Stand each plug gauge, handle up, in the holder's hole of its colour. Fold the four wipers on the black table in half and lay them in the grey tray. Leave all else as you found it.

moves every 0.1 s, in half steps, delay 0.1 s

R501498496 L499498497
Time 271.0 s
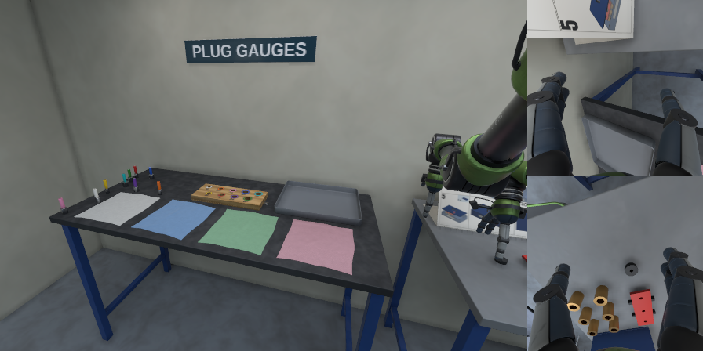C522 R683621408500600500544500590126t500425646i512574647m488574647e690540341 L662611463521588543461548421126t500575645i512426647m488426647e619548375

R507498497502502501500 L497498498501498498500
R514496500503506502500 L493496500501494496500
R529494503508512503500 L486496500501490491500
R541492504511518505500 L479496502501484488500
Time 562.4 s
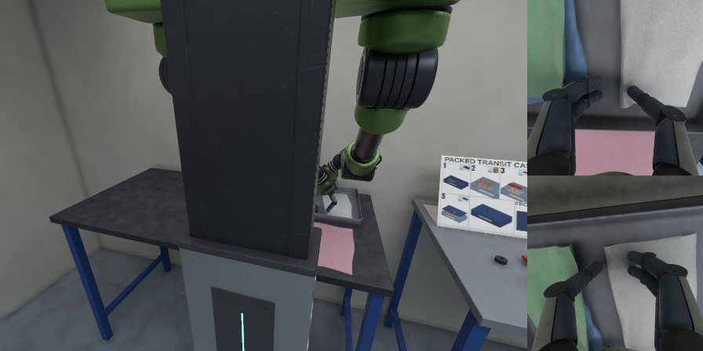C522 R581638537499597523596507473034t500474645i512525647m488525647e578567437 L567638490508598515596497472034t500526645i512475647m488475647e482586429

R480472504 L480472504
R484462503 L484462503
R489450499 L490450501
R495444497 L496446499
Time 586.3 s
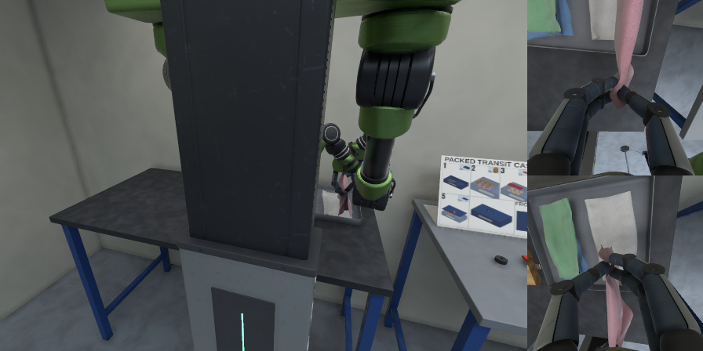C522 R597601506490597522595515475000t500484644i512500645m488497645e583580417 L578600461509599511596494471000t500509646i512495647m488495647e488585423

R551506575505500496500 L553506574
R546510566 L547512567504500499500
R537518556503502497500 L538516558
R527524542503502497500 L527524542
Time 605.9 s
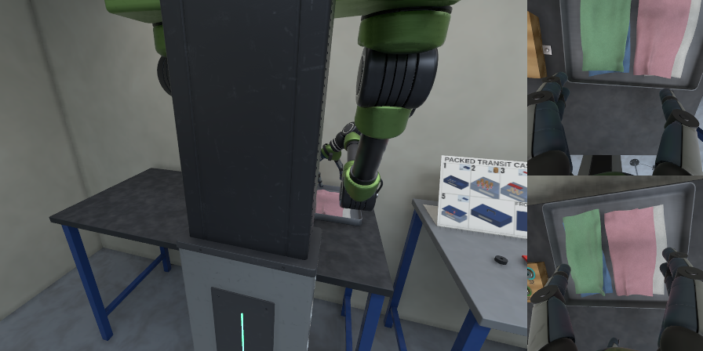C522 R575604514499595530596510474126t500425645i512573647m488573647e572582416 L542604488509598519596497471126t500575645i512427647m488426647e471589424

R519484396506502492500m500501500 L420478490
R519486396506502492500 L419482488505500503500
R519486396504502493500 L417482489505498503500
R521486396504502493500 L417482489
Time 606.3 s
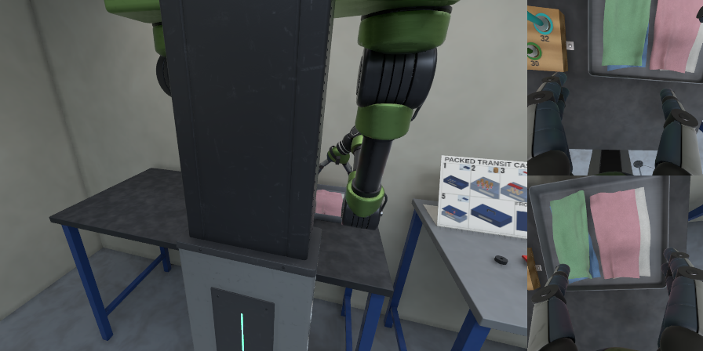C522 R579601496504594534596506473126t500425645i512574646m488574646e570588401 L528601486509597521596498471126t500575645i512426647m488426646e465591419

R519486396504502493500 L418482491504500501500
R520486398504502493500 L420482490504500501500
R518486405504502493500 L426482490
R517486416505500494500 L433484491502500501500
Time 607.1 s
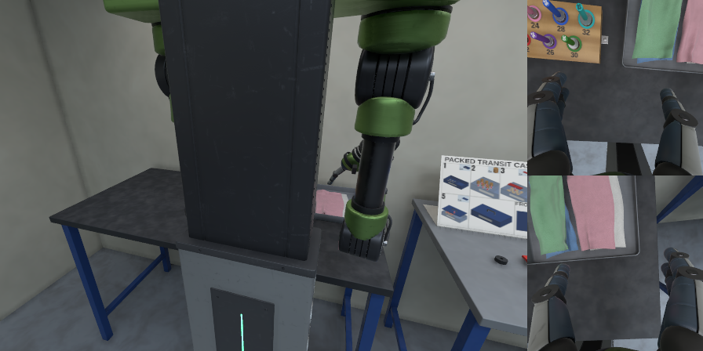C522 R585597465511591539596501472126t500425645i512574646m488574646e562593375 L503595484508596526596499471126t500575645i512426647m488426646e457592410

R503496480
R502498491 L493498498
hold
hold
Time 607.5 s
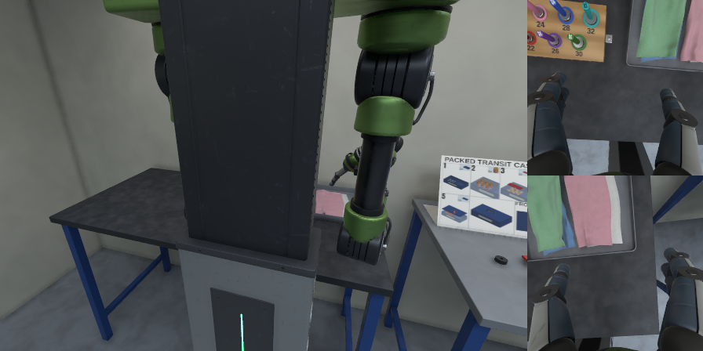C522 R586596462512591539596500471126t500425645i512574646m488574646e560593372 L501595483508596526596500471126t500575645i512426647m488426646e457592409

hold
hold
hold
hold
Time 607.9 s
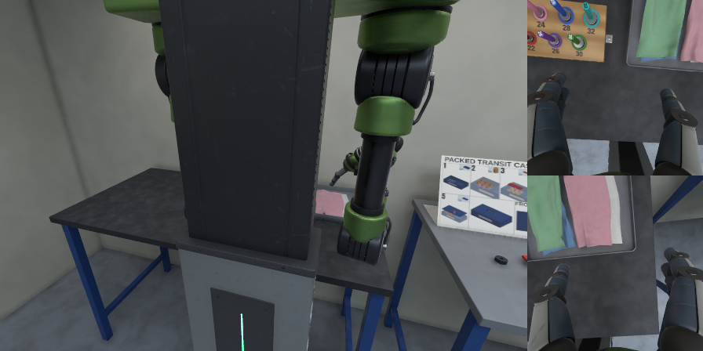C522 R586596462512591539596500471126t500425645i512574646m488574646e561593372 L501595483508596526596500471126t500575645i512426647m488426646e457592409

hold
hold
hold
hold
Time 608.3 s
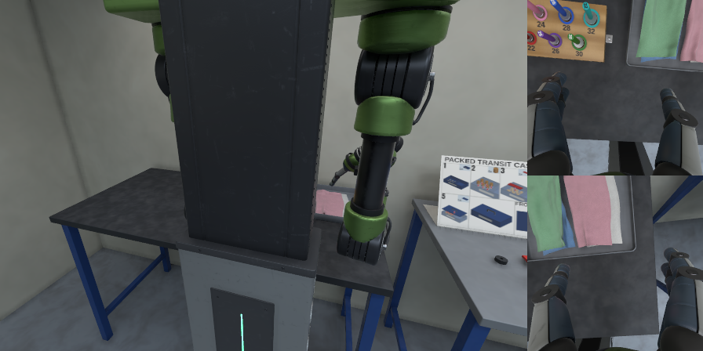C522 R586596462512591539596500471126t500425645i512574646m488574646e561593372 L501595483508596526596500471126t500575645i512426647m488426646e457592409

done
